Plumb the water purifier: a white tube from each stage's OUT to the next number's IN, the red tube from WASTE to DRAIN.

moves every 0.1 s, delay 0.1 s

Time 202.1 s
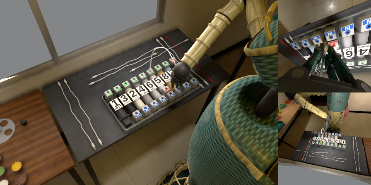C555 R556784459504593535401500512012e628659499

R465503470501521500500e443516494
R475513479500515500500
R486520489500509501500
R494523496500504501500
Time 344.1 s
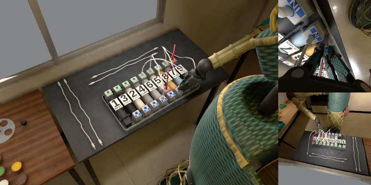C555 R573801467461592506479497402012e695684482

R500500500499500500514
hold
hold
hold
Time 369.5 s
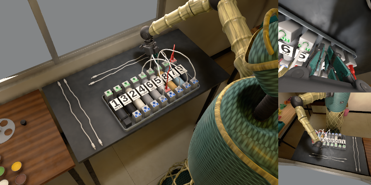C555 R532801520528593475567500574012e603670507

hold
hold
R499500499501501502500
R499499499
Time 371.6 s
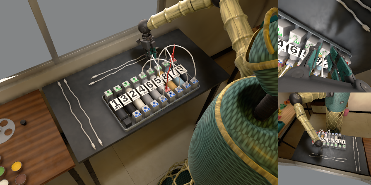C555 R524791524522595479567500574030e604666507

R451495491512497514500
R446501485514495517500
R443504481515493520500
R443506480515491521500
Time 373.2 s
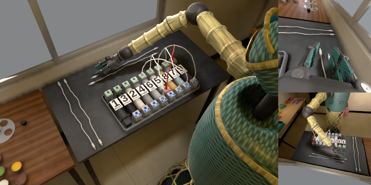C555 R436799499419555479475500597043e576689502

R474516493495479513500
R483517495496485509500
R490516497498491505500
R495513498
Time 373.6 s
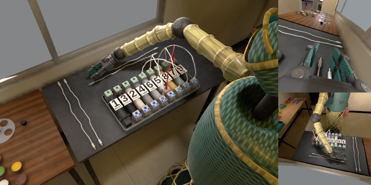C555 R426806497421539453449500586044e560705493

R499509499
R501504500
hold
R500500500500500500500
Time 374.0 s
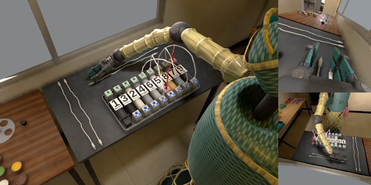C555 R425809496421538452447499585044e557710491

hold
hold
R499507500500500500489
R499516501499499500479
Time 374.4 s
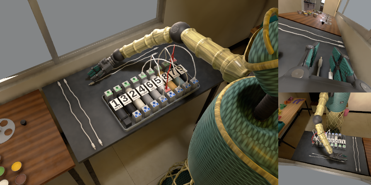C555 R425809496421538451447499585043e557711490

R499522501
R498523501500499500500
R499518500
R500512499
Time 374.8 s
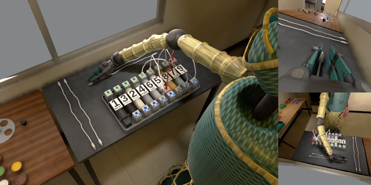C555 R425818497422538450446500584023e553719486

R500507500
R500505499
hold
hold
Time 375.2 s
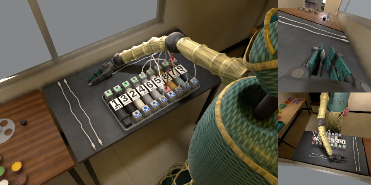C555 R425821497422538450446500584023e552723484

R500503499500500500477
hold
hold
R499502500
hold
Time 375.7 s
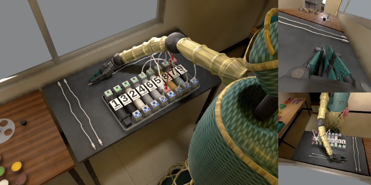C555 R425821497422537450446500584012e552723484

hold
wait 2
Re504504501
Re509508502
R500503500e512511502
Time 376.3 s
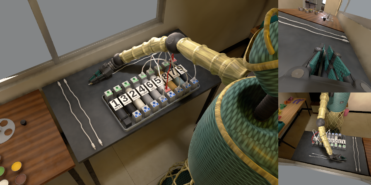C555 R425821497422537449446500584012e552724484

Re513514502
Re513514502
Re512514501
Re512514500
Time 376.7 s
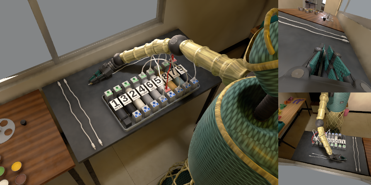C555 R425821497422537449445500584012e557729485

Re511515499
Re511515498
Re509515498
R501502500e510512499
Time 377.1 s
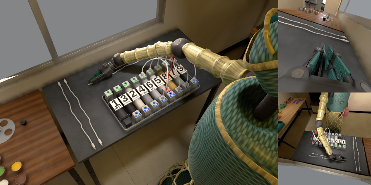C555 R425821497422537449445500584012e562735485

R501498500e508505502
R501492500501500499500
R500483499501499498500
R500475497502496496500
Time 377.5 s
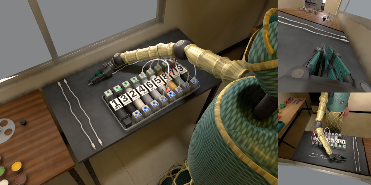C555 R425820497422538450446500584012e565737486

R501471494506492493500
R502470490509487490500
R503471485513482486500
R504473483516479483500e468444497
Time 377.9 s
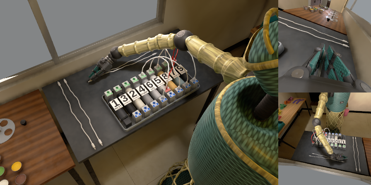C555 R425808495432549445437499578012e563722491

R505474483519478483500
R506475481521477485500
R507474481522477486500
R509475481523477488500
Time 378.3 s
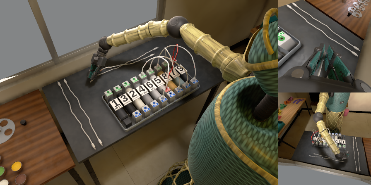C555 R428798487464576446416499554012e550698489

R513477481524477490500e477444483
R518480482524477492500e484445484
R525483483524477494500
R532486484523476497500
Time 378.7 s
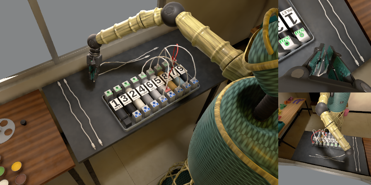C555 R433788479491594468403499523012e541674482

R538489484523475499500
R541491485523475501500e499439479
R542492485523475502500e497439472
R541493486521476504500
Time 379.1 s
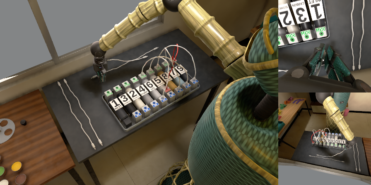C555 R449784473498600500401498487012e540647475

R537497489518478505500
R533500490516481505500e477455443
R526508492512486505500e472473446
R519515495508490504500e476492463
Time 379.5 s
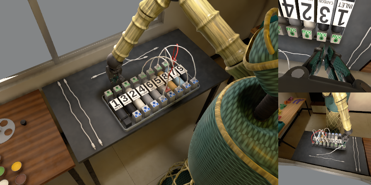C555 R465782468486596526411499455012e534624456

R511521497505494502500e485508488
R505523499502497501500e492518504
R502520500
R500512500
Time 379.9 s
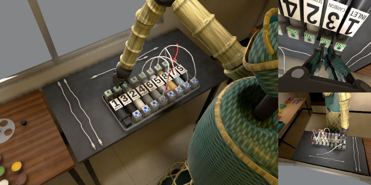C555 R471790467479593532416500446012e526625448

R500505499
R500501499
hold
hold
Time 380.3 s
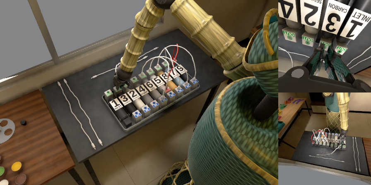C555 R471794466479593532416500446012e526628450

hold
hold
hold
hold
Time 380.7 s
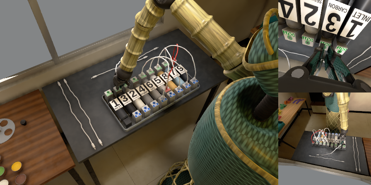C555 R471794466479593532416500446012e526628450

hold
hold
hold
hold
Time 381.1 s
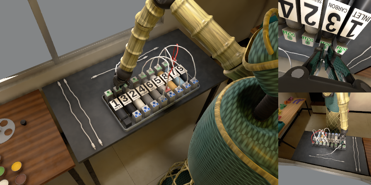C555 R471794467479593532416500446012e526628450

R501502500
R501505501501500499500
R501506501
R500505500
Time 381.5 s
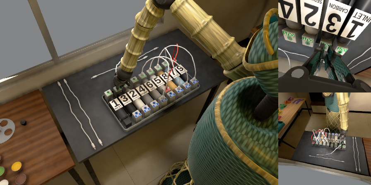C555 R471795467480593532416500446012e525629450

R500505500
R501505500
R501505500
R500505500
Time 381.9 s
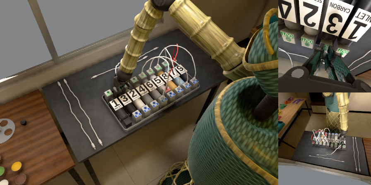C555 R471797467480593532416501446012e525632451

R500505500
R500506500499500500500
R500507500
R500509500
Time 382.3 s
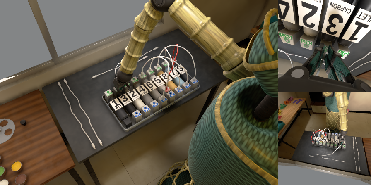C555 R471799467480592532416500446012e525633452

R501509499499500499500
R501509499
R501510499498500498500
R501511500497500498500
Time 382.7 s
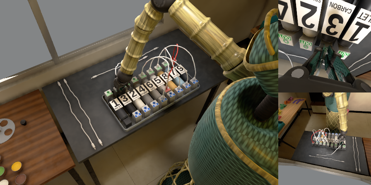C555 R471800467479592533416500446012e525635453

R501512499
R501514499497500498500
R501515499
R501514499
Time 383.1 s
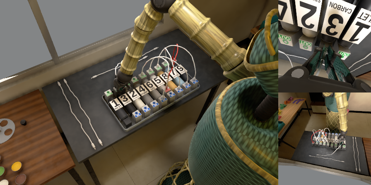C555 R471800467480593532416500446012e524635453

R502514499
R502515500
R502517500
R501518500
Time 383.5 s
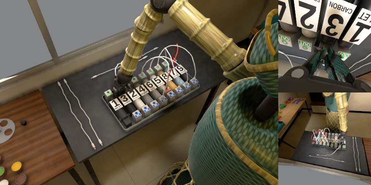C555 R471801467480592532416500446012e524636453

R501519500
R499502501500500500500
hold
hold
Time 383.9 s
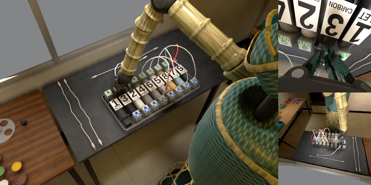C555 R471801467479592533416500446012e525636454

hold
hold
hold
R499500501
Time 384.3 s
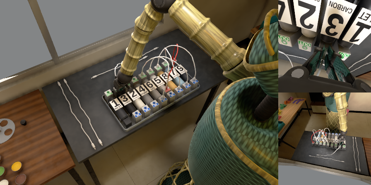C555 R471801467479592533416500446012e525636454

R499499501
hold
R499498501
hold
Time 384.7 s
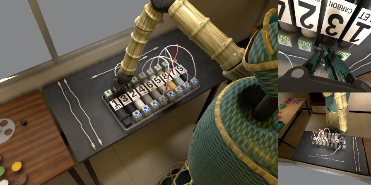C555 R471801467479592532416500446012e525636454

hold
R500500500
hold
hold
hold
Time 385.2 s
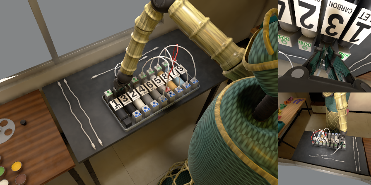C555 R471801467479592532416500446012e525636454

hold
hold
hold
hold
R500500500500500500515
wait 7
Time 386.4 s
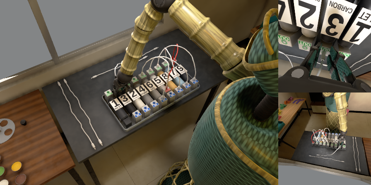C555 R471801467479592532416500446027e525636454

R500499499
R500496499
R501491498
R505484493
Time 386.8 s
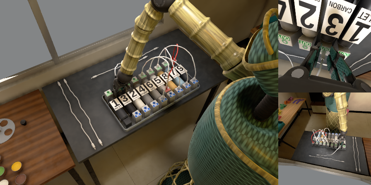C555 R471800467479592532416500446027e525635454

R509478489499500499503
R512472492497500498500
R515470498496500497500
R514475507494499495500e515473495
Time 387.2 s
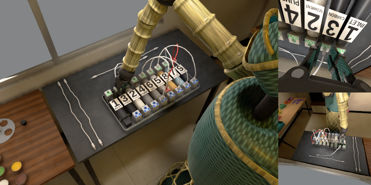C555 R475790464481593530416500446030e529626451

R512482515492499494500e525485517
R511485519491499494500e535495535
R511489523491498494500e543505548
R511494527490496493500e547517555
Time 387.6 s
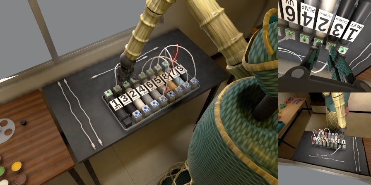C555 R481782470488597519417500445030e539618456

R511497529489496492500e544524552
R512499531489495491500e537525543
R513503536487493489500e533533540
R516509542485490487500e532546542
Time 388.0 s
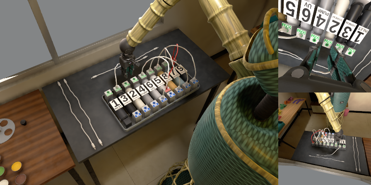C555 R486780483500600502421501439030e558626477

R518512548484487486503e524554537
R520514554484483484500e508556526
R520515555485479481500e490556513
R518515553488476480500e474554502
